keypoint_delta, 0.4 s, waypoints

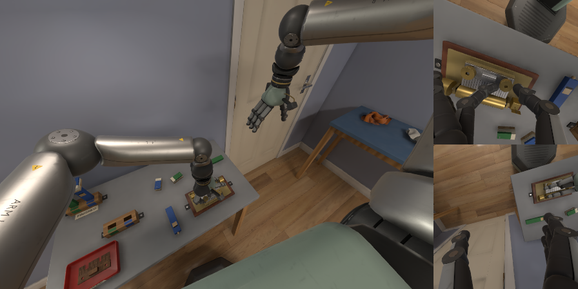R 205 345 466, 0 100 0, -94 0 -34, 126, tips 0 -75 145, 23 74 147, 0 74 147, -23 74 147. L -50 629 285, 0 100 -1, -69 0 -72, 24, tips 0 22 145, 23 -103 129, 0 -20 147, -23 -100 131. Base. Camera 696, 0 71 70, 100 0 0

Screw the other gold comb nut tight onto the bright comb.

R500500500500501499500501499 L499501500525501493477501507t500500500i500500500m500500500r500497497 B500500500
